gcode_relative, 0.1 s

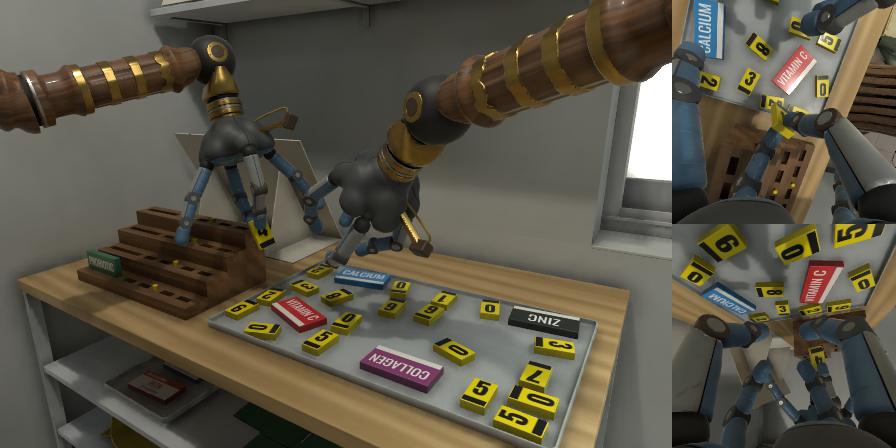R 653 -154 143, 40 57 -72, -28 82 50, 58, tips 0 -39 178, 39 0 179, 0 39 179, -39 0 179. L 667 4 154, -14 -31 -94, -63 -71 32, 8, tips 0 13 178, 122 0 175, 0 -14 178, -128 0 171. Base. Camera -34 -386 377, 91 32 -28, 32 -95 -2

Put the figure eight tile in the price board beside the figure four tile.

T1 G91 G1 X5.9 Y3.3 Z-7.7 A-3.8 B2.7 C-0.1 S58.1
T2 G91 G1 X-4.6 Y19.6 Z0.5 A1.2 B-3.9 C-1.8 S0.0
T2 M100 (ring) 0.9 0.0 0.4
